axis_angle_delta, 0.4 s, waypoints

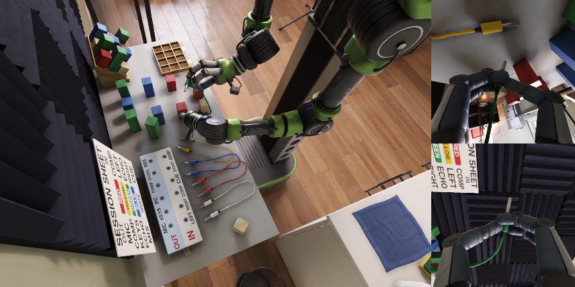R 468 57 1187, 99 9 6, -7 15 99, 0, tips 0 -9 128, 12 -1 128, -12 13 132. L 432 -11 846, -10 -48 -87, 68 -67 29, 0, tips 0 7 127, 12 0 126, -12 -13 131. Base. Camera 611 503 1747, -23 -39 -89, -92 38 7

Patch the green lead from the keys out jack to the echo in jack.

right position: 1.5 2.0 -5.9; rotation: -0.90 -0.02 0.43 31.6; thumb: 0.0 0.5 -0.2; index: 0.0 -0.2 -0.1; middle: 0.0 -1.6 -1.1
left position: 6.7 8.1 3.7; rotation: 0.22 0.51 0.83 12.5; thumb: 0.0 -0.9 -0.5; index: 0.0 0.2 -0.2; middle: 0.0 1.8 -1.2
base: 0.0 0.0 0.0
